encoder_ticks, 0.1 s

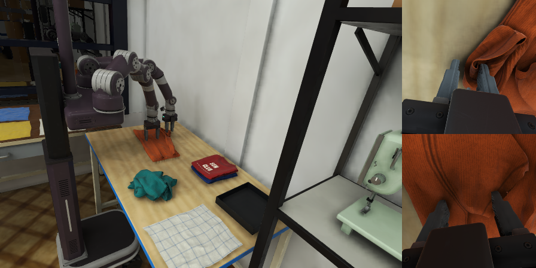R joints -41 62 42 47 0 28 -48, 395 106 17, 0 0 -100, 100 -1 0, 68. L joints -4 85 -4 69 0 30 -86, 550 155 27, 1 0 -100, -100 0 -1, 30. Torso joints 838. Base. Camera -194 -1191 711, 55 72 -41, 82 -56 11
1576,2755,2527,2588,2043,2370,1504,68,2003,3011,2002,2834,2050,2384,1067,30,838,0,0,2048

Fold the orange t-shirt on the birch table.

1576,2757,2528,2588,2043,2368,1504,67,2002,3011,2002,2834,2039,2385,1077,22,838,0,0,2048
